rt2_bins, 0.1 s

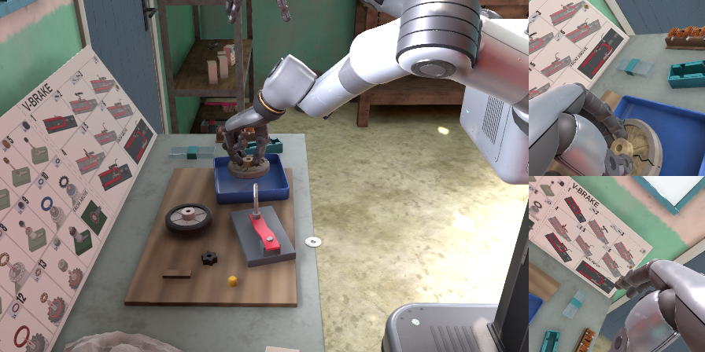R 575 -192 332, 0 0 -100, 100 0 0, 96, tips 17 -13 122, 29 106 123, 6 107 125, -18 107 121. L 598 -16 75, 0 0 -100, -91 41 0, 16, tips 16 -27 123, 25 -60 125, 6 -59 124, -14 -43 56. Camera 522 952 581, 4 -87 -49, -100 -3 -1

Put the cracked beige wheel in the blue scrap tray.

0 128 128 128 128 128 128 0 128 128 128 128 128 128 128 128 128 128 128 128 128 128 125 128 128 128 254 128 128 128 128 128 128 128 128 128 128 128 128
